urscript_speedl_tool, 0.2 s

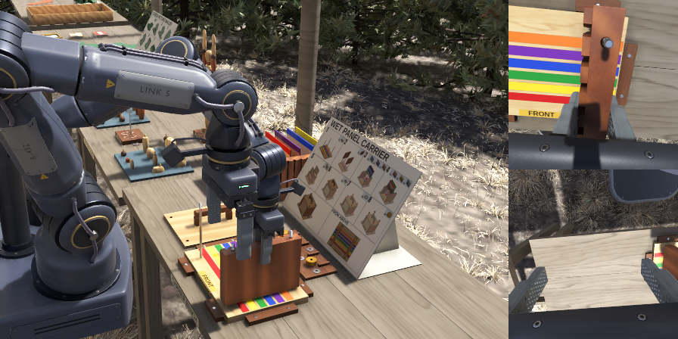R -30 488 843, 0 100 0, -42 0 91, 110. L 33 723 1158, 0 100 0, 42 0 -91, 28. Base. Camera 1629, 1 41 91, 100 -2 0

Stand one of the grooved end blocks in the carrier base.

speedl(in_tool([0.000, 0.000, 0.000, 0.00, 0.00, 0.00]), a=5) # right
rq_move(0) # right
speedl(in_tool([0.000, 0.002, 0.029, 0.00, 0.00, 0.00]), a=5) # left
rq_move(205) # left
set_base([0.000, 0.000, 0.00])
